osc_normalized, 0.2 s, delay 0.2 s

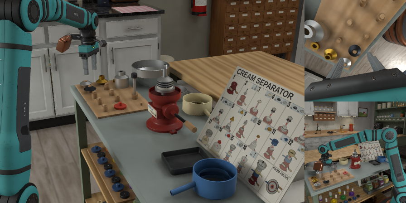R 383 628 123, 0 -1 -100, -53 -85 1, 70. Base. Camera 255 -1056 646, 22 90 -38, 97 -24 0

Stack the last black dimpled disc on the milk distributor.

[0.000, 0.001, -0.045, 0.000, 0.000, 0.000, -0.27, 0.000, 0.000, 0.000]
